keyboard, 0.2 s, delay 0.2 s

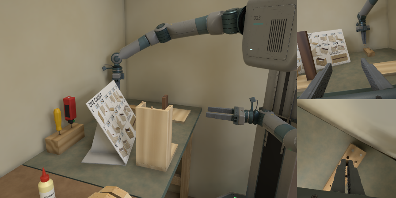R -205 437 1453, 0 100 0, 1 0 100, 6. L 312 402 1070, -94 1 34, 34 0 94, 76. Base. Camera 538, 0 30 95, 100 0 0

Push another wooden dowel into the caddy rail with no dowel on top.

R> d21 r26 s47 e2 x6
